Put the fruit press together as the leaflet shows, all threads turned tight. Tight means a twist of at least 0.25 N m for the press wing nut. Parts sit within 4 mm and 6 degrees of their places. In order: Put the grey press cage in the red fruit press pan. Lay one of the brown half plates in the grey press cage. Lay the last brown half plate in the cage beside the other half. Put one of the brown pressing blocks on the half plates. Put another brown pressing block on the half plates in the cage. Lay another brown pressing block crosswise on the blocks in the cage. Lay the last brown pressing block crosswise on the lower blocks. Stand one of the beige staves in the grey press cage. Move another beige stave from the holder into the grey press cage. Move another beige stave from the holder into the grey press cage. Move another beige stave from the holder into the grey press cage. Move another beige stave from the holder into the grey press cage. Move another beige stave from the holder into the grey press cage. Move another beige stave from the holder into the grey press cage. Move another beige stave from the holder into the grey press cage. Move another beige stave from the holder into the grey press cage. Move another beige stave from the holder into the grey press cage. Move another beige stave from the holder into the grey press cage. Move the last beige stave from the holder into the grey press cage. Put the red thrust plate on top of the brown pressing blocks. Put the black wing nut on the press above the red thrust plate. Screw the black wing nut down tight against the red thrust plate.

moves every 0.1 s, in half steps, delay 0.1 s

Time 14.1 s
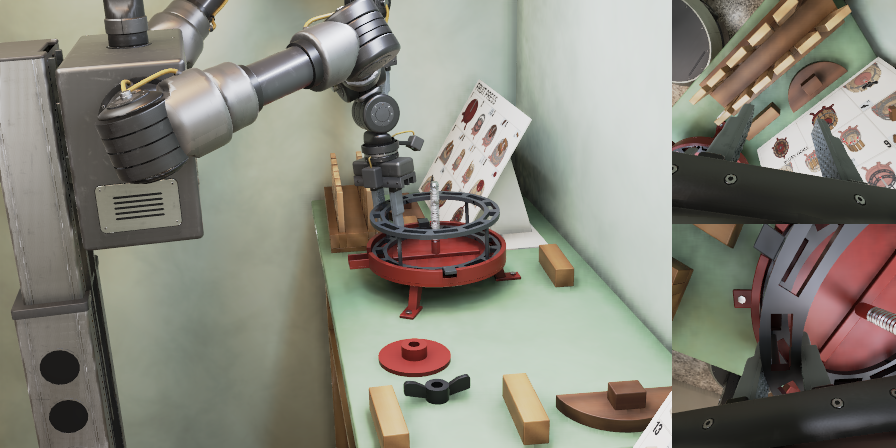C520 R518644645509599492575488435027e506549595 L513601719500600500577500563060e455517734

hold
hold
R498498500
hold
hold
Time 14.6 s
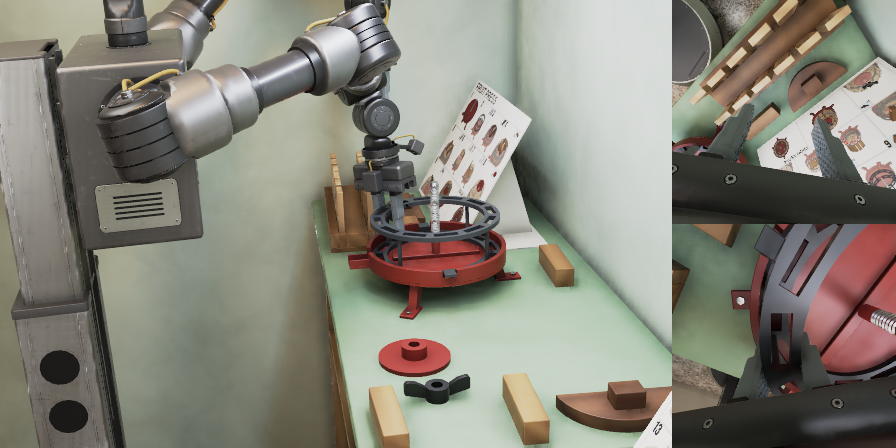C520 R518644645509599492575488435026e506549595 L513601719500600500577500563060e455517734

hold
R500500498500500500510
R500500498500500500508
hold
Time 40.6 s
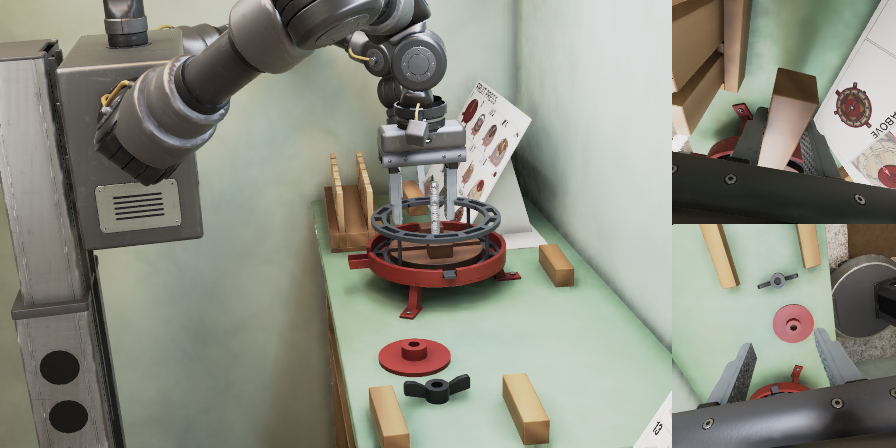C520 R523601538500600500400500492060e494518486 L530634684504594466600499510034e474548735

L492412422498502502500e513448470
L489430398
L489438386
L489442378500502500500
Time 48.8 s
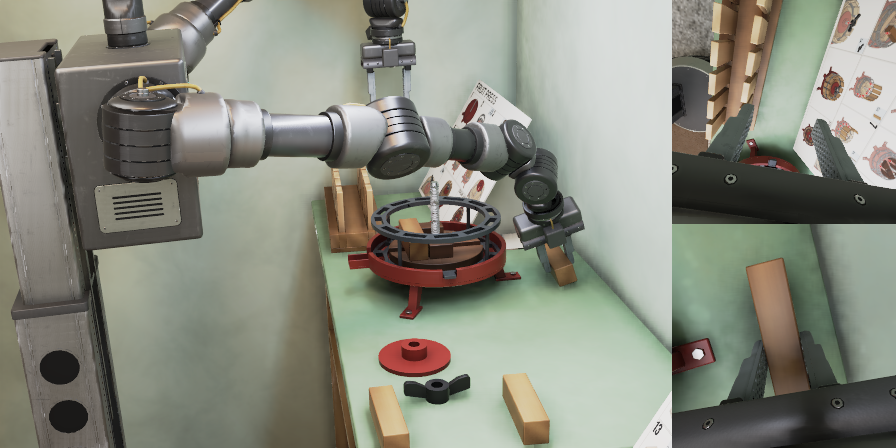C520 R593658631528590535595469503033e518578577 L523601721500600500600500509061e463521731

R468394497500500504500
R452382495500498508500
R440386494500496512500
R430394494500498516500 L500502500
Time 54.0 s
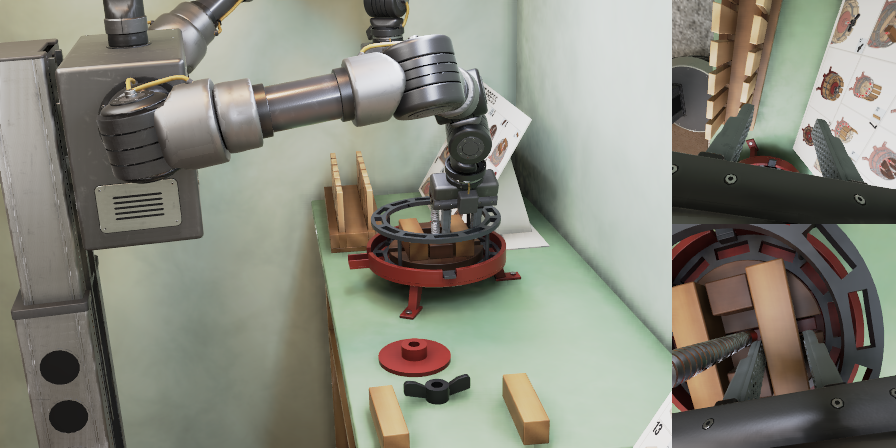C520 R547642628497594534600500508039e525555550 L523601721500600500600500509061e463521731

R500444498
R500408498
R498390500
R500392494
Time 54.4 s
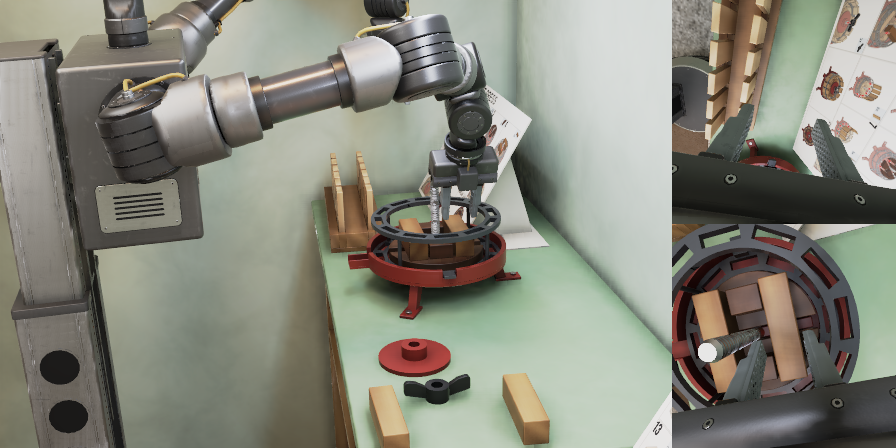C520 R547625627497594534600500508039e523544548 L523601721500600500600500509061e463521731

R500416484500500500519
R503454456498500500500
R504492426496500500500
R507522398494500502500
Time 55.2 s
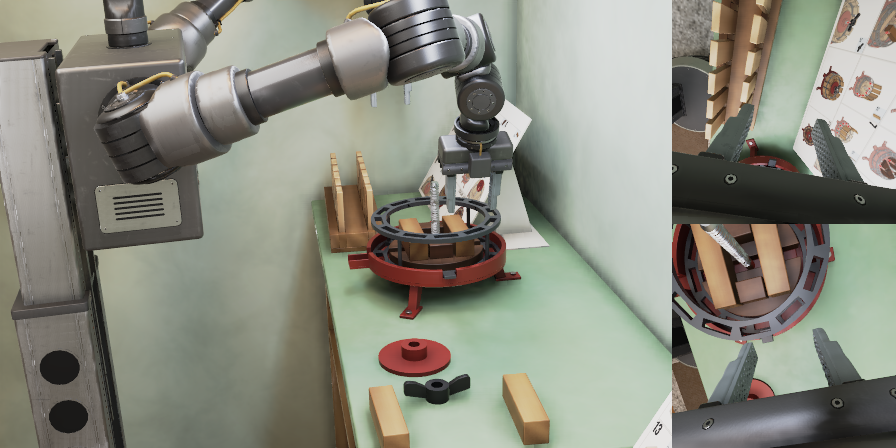C520 R549621594498596527600500507058e521538523 L523601721500600500600500509061e463521731

R508544372486502500500e484502428
R508542372486502500500
R508542372486502500500
R508542372486500500500
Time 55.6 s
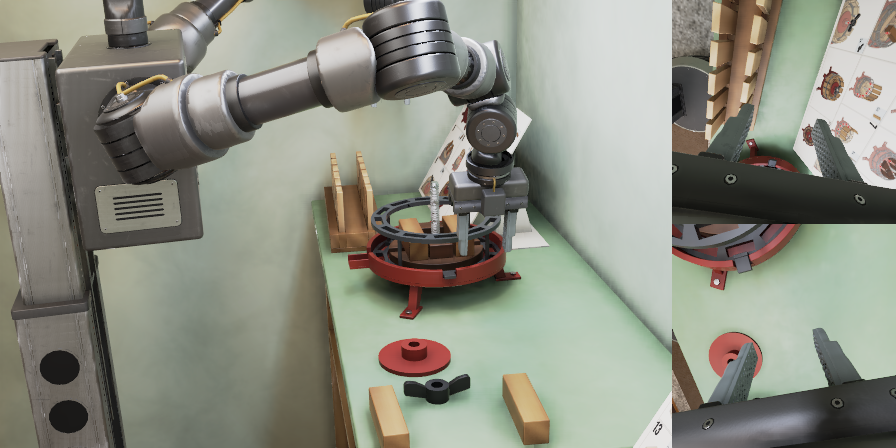C520 R550630568499598518600500506058e518540508 L523601721500600500600500509061e463521731

R508542372486500500500
R506542372486502500500
R506542372488502500500e478532435
R508544370488502498500e476538435
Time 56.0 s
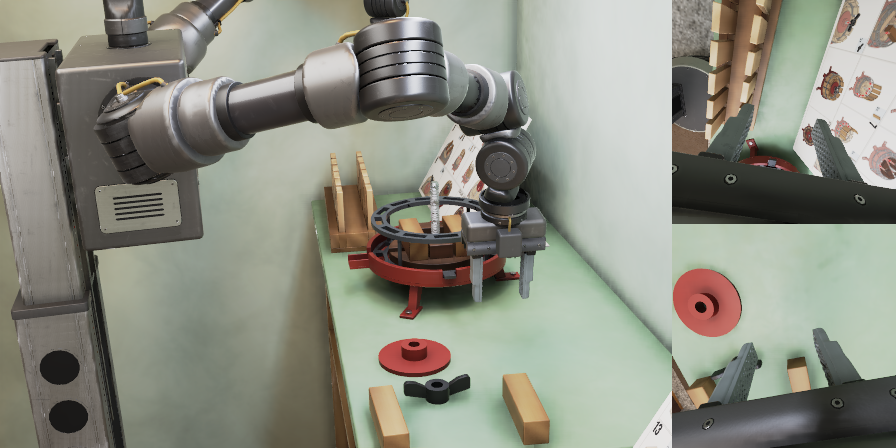C520 R552638542499600509600500505058e513544495 L523601721500600500600500509061e463521731

R508542374488500498500e474544437
R506542374488500500500
R505538384492502500500
R507530406494502500500
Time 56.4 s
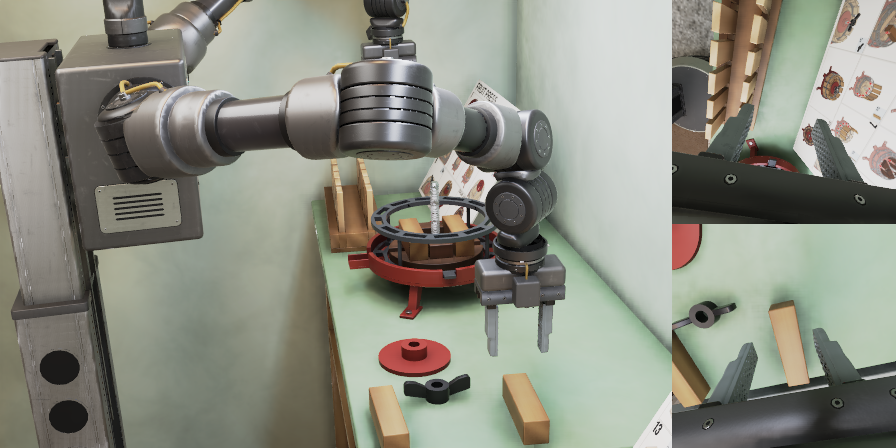C520 R553646517500600502600500505058e508552483 L523601721500600500600500509061e463521731

R504522434
R501512466496500500500
hold
hold
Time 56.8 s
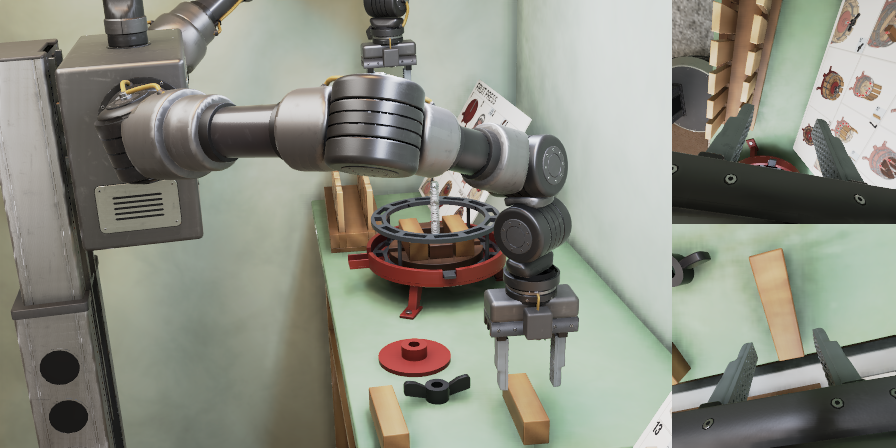C520 R554649508500600500600500505058e506553481 L523601721500600500600500509061e463521731

hold
hold
R500530500
R502556500e508542502
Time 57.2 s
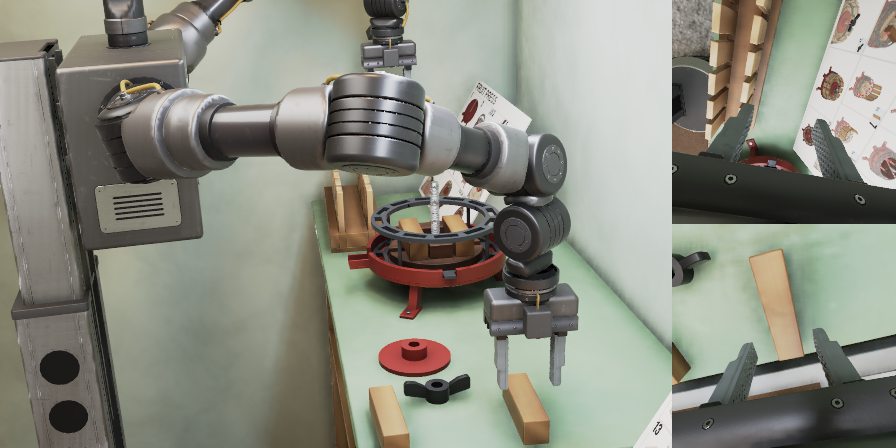C520 R554651508500600500600500505058e506554481 L523601721501600500600500509061e463521731

R500566500
R502556500500500498460
R500534500500500498460
R498514500500500498460
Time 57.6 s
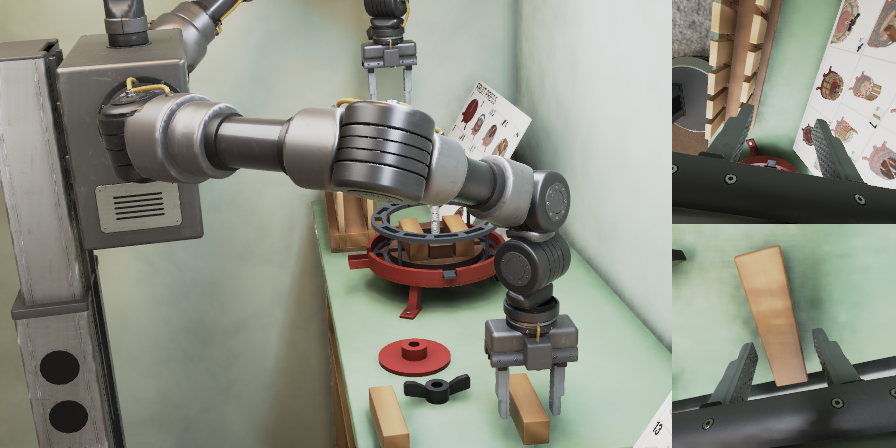C520 R554662508500600500600500505043e508562482 L524601721500600500600500509061e463521731

R498502502502500500460
R498502500502500500490
R500502500500500500490
R500498502500500500490
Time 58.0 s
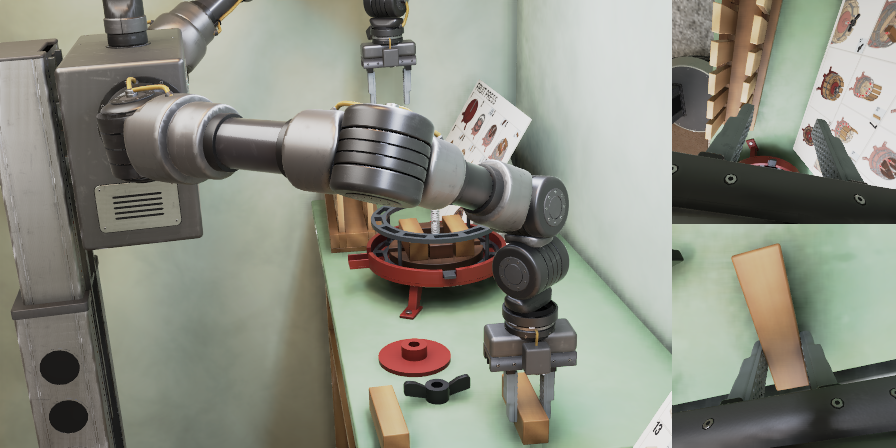C520 R554662508500600500600500505033e508562481 L523601721500600500600500509061e463521731

R498478514500502500500
R495456530500506500500
R490442566500514500500
R481442600500522500500
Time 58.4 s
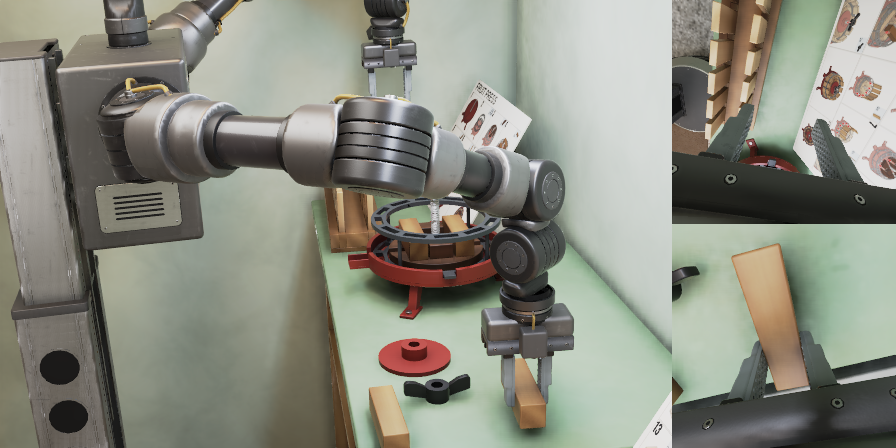C520 R553654515500600500600500500033e508558483 L523600721500600500600500509061e463521731

R479444619500530500500
R478446623500536502500
R478446625502540502500e534456573
R478446623502542500500e532448581
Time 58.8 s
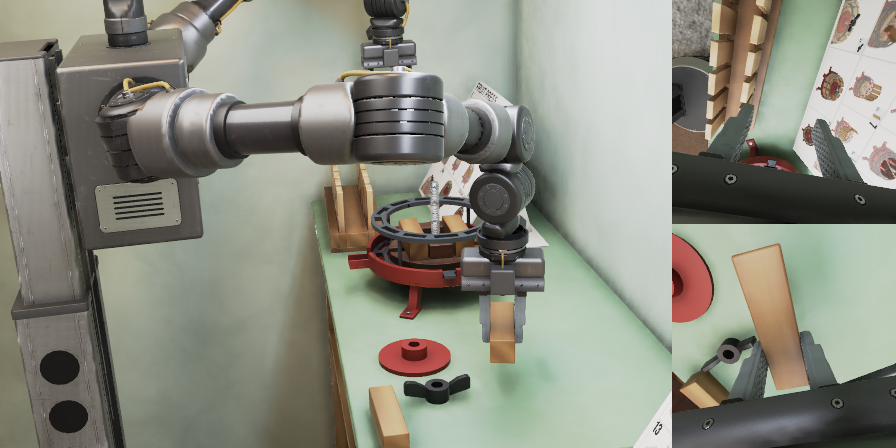C520 R549643539500600500597500476033e514552494 L523601721500600500600500509061e463521731

R476444623500546500500e527440589
R476444623500548500500e523446593
R478446623500550500500e519454595
R478446623502552500500e513452600
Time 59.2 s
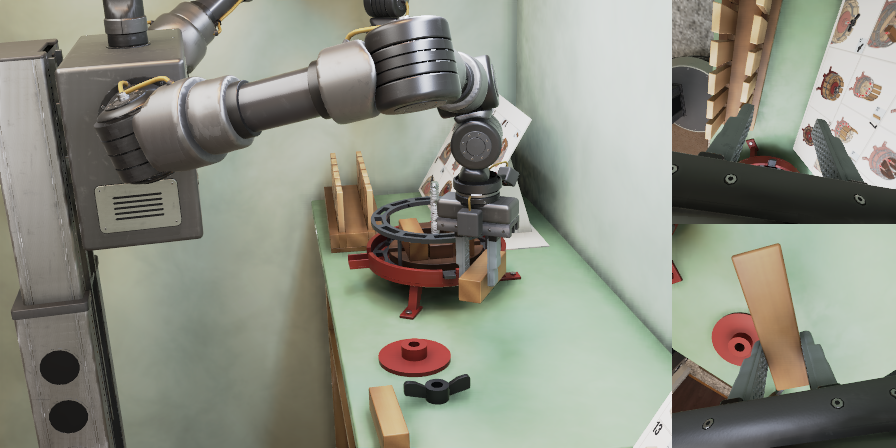C520 R544631565501600500584499445033e520541513 L523601721500600500600500509061e463521731

R479446621502552502500e507454604
R476446623502552500500e499452610
R476446625500550500500e491452612
R478444623500550500500e487460612
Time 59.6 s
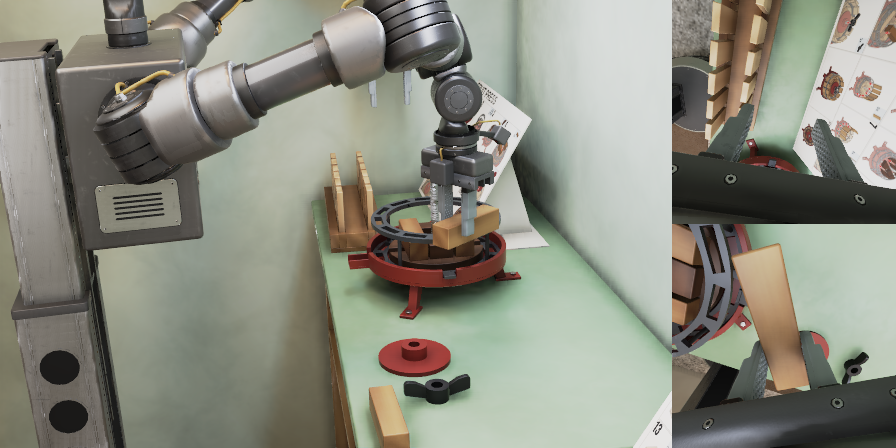C520 R540620590500600500559500419033e520531535 L523601721500600500600500509061e463521731

R479446621500548500500e477460611
R478448623502544500500e469464613
R476460627502542500500e467480619
R474476631502540500500e460490625
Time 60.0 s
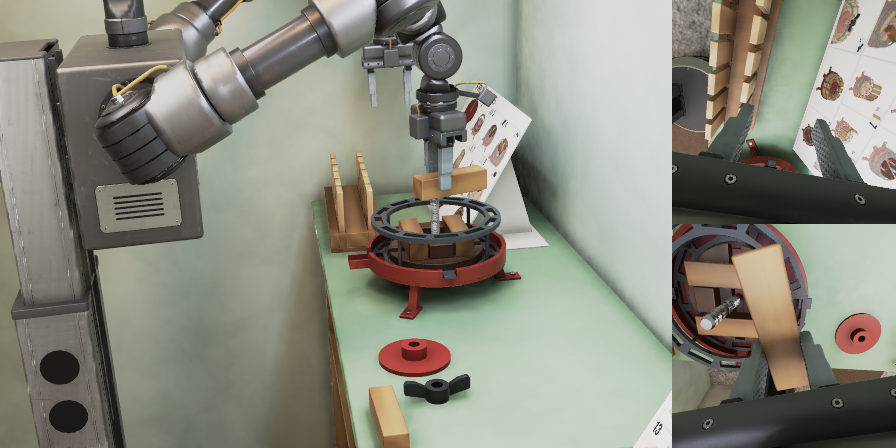C520 R535609616500600500530500404033e514524559 L523601721500600500600500509061e463521731

R476496623500534498500e458502623
R481514613500528498500e461520615
R486546580500518498500
R493574548502510500500
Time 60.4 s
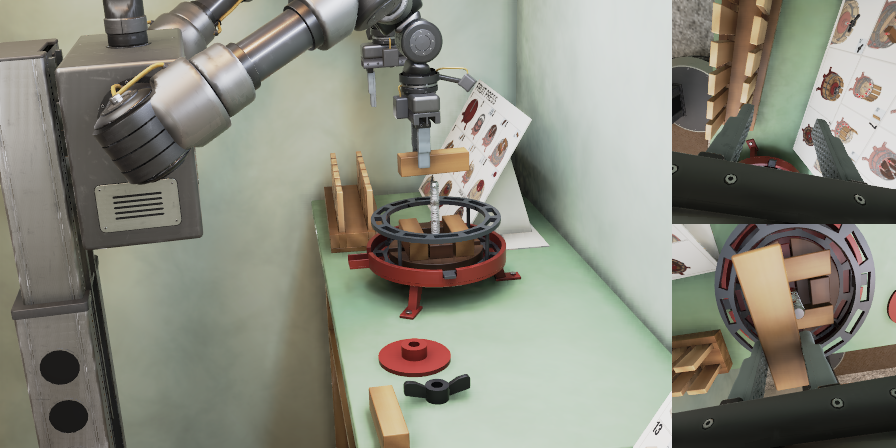C520 R531612639500600499510499400033e507528582 L523601721501600500600499509061e463521731

R499580518502504500500
R502568502
R500540496
hold
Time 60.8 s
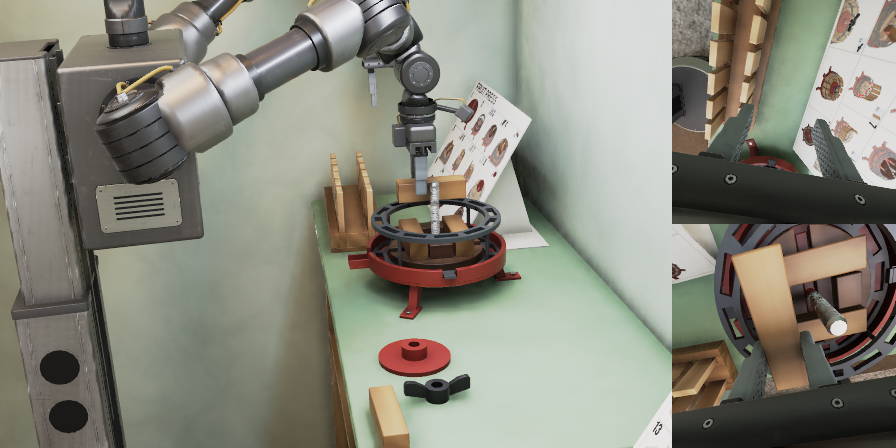C520 R531625641500600500508500400033e509537585 L524601721500600500600500509061e463521731

R498502500
hold
hold
hold
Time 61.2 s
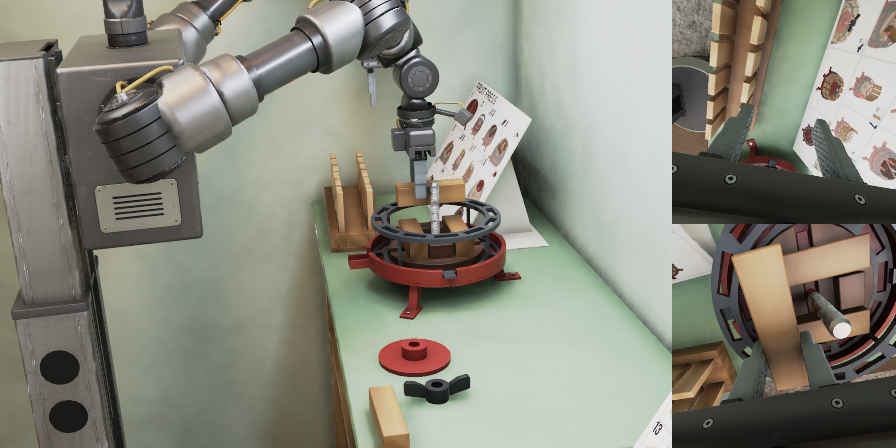C520 R531625641500600500508500400033e509538585 L523601721500600500600500509061e463521731

R500506494
R498512490
R498522490
R500528494
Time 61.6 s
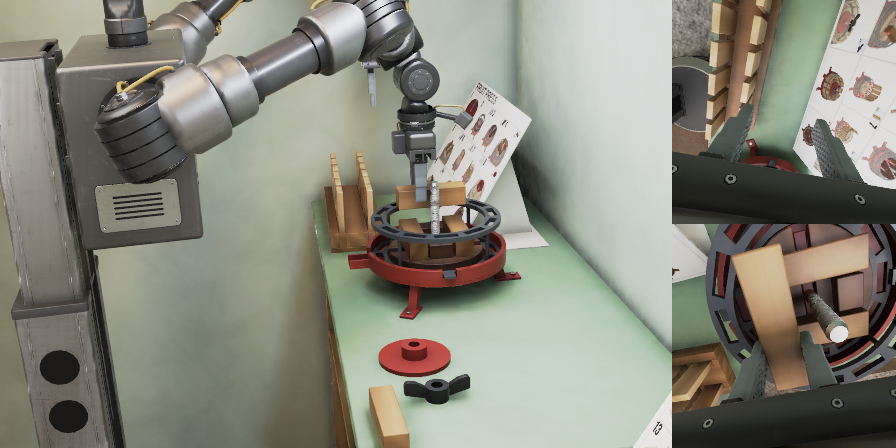C520 R530628640500600500508500400033e510539584 L523601721500600500600500509061e463521731

R500534498
R500536500
R500526500
hold
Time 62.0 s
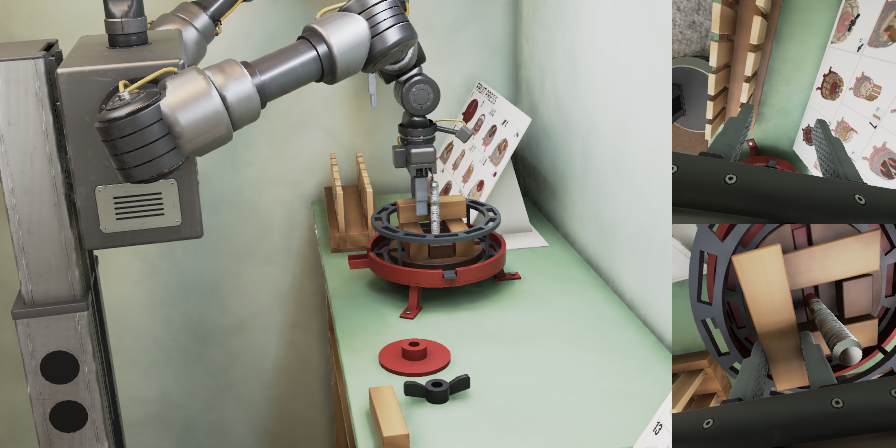C520 R531634640500600500508500400033e511543584 L523601721500600500600500509061e463521731

hold
R500502500500500500510
R500502500500500500506
hold
hold
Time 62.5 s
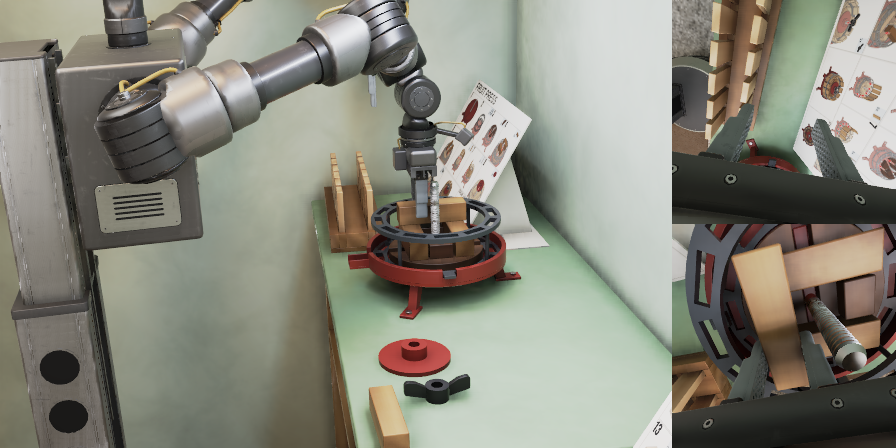C520 R531634640500600500508500400040e511543584 L523601721500600500600500509061e463521731

R500498498
R500474498
R498446498
R498418498
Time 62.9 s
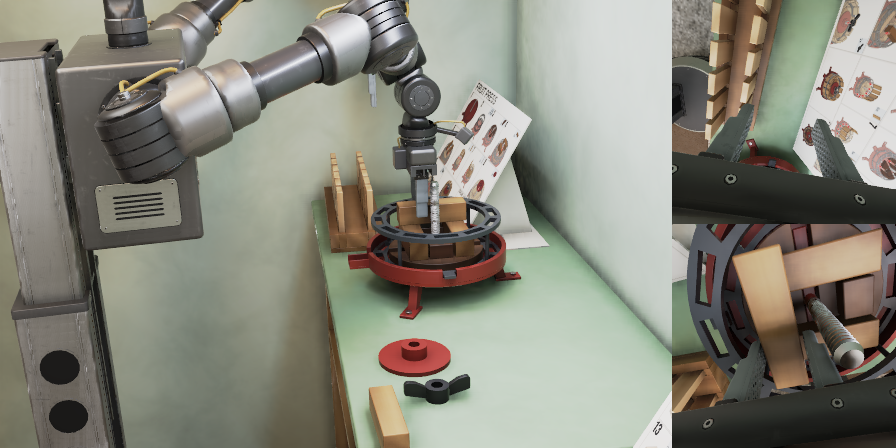C520 R531630640500600500508500400039e511539583 L524601721500600500600500509061e463521731

R498406494500502500519
R495422476500506500500
R489456452500510502500
R486494418500518502500e531478413
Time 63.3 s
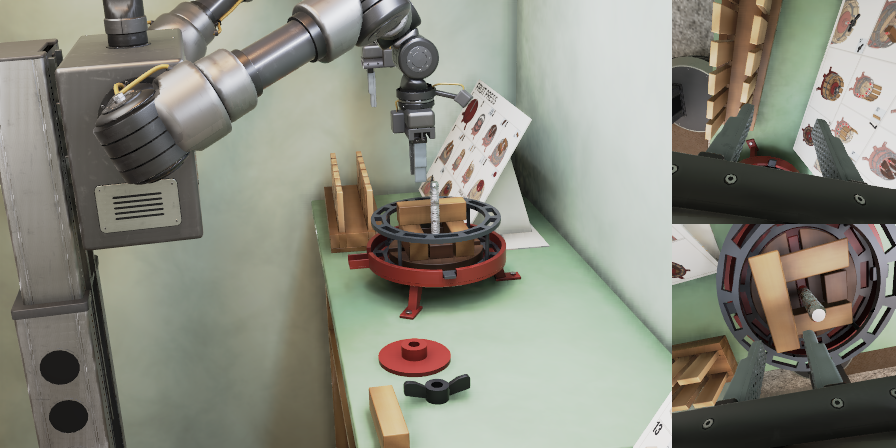C520 R530614637500600500505500400049e510529577 L523601721501600500600500509061e463521731

R483522391500528500500e537488391
R478536377500536500500e539502381
R476540375500540502500e535514381
R476540375500544502500
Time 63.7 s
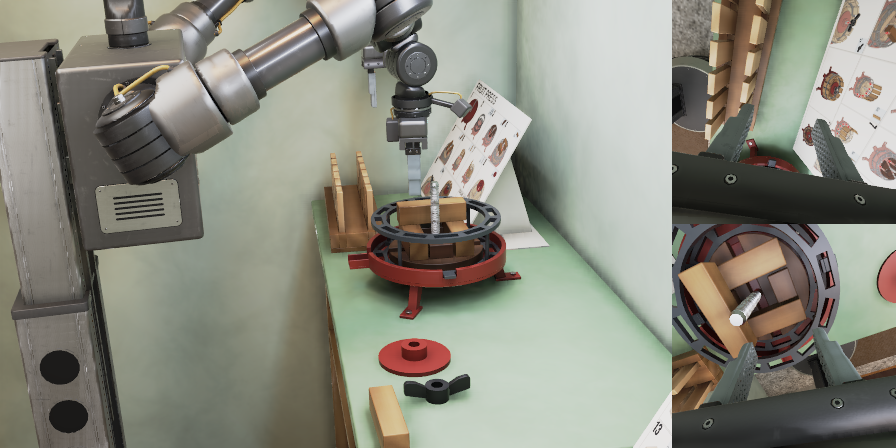C520 R526618615500600500485500401058e517529554 L523601721500600500600500509061e463521731

R476542375500548500500
R476540375500550500500
R476540375500552502500
R476540375498554502500
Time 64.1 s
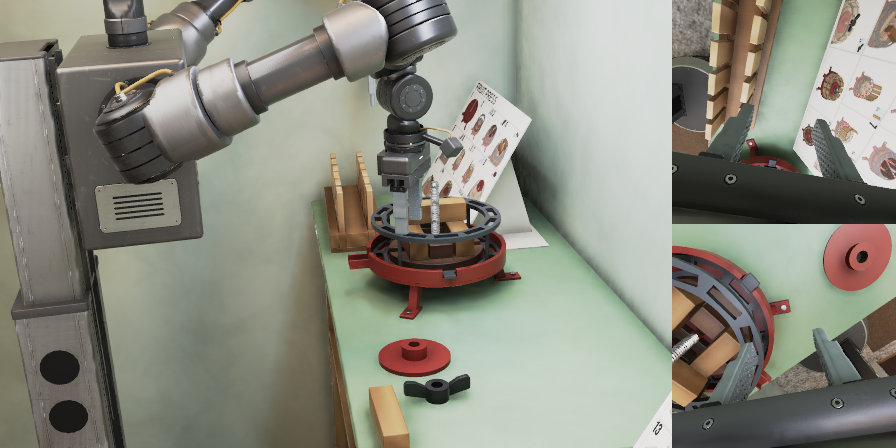C520 R521626590500600501452501412058e521535529 L523601721500600500600500509061e463521731

R476542375498554502500e489528390
R478540377498554500500e481528387
R476540375500554500500e469528383
R476542373500552500500
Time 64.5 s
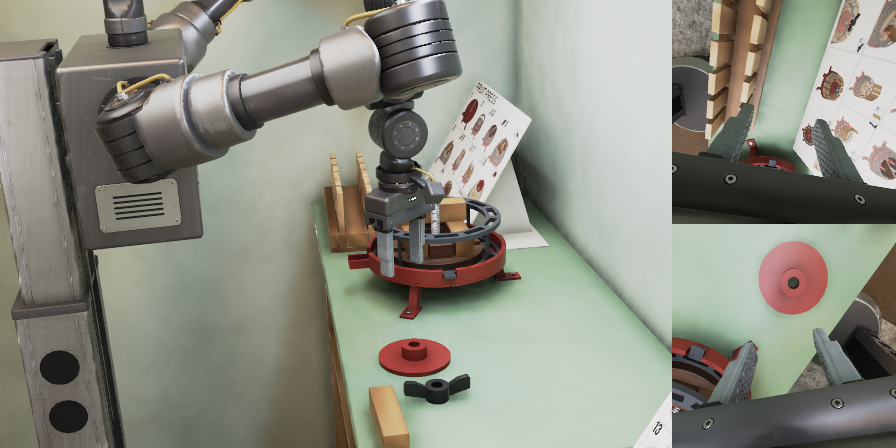C520 R516634565500600501423501437058e517541505 L523601721500600500600500509061e463521731

R476542373500548502500
R476540375498546502500
R476540377498542500500
R475540379498538500500
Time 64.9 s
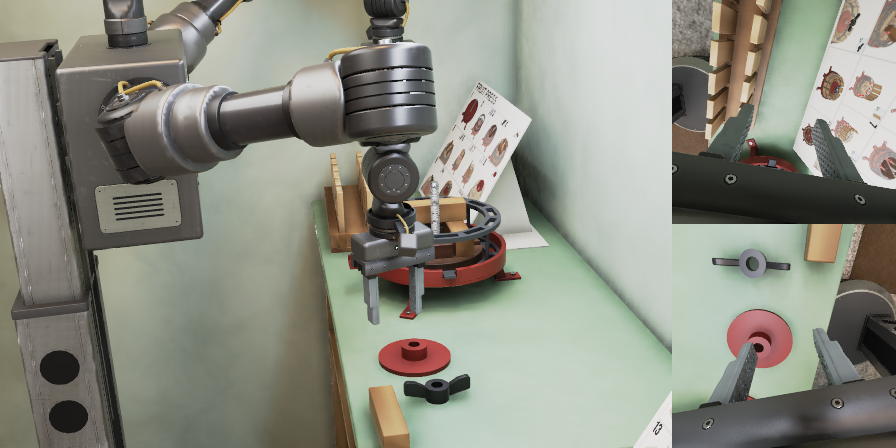C520 R511642539500600501406500466058e505550480 L523601721500600500600500509061e463521731

R475538383498532500500e413536397
R481530405500524500500e422528424
R488522434500514500500e441522448
R493512466498508500500e471512475
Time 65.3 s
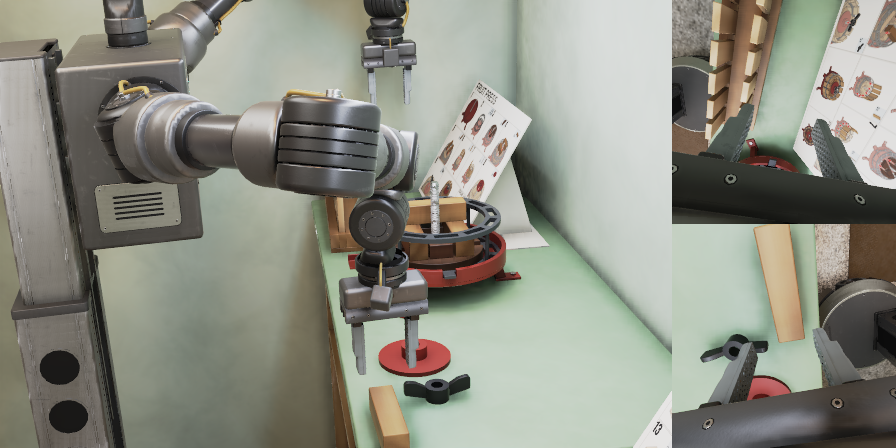C520 R507649516500600501401500487058e489557463 L523600721500600500600500509061e463521731

hold
hold
hold
hold
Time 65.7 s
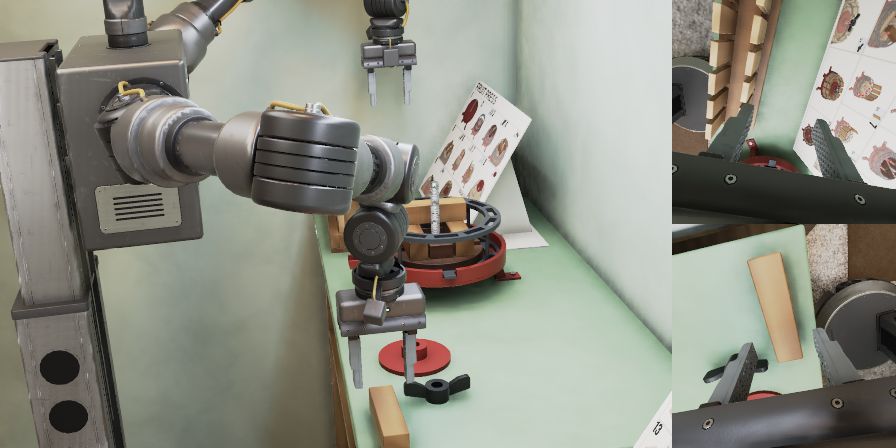C520 R507649515500600500401500489058e488557462 L523601721500600500600500509061e463521731

R500530500
R502556502
R500564502
R502554502502500500460
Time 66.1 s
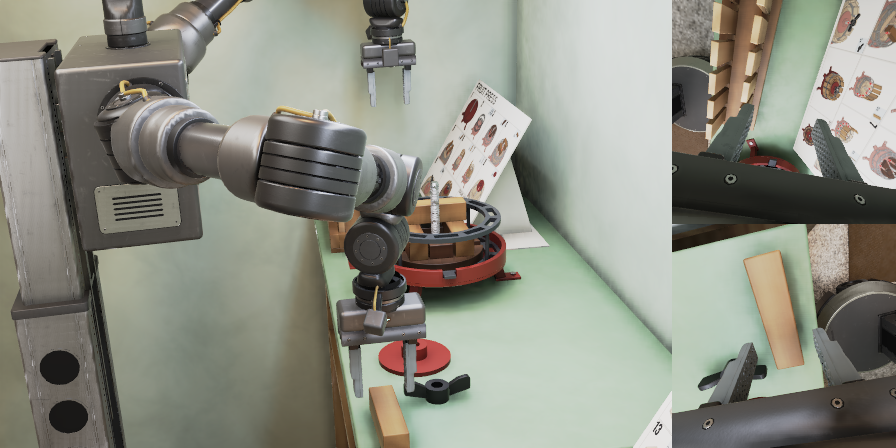C520 R507656515500600500401500489058e491561464 L523601721501600500600500509061e463521731

R500532500502500500460
R500512500500500500460
R498502500500500498460
hold
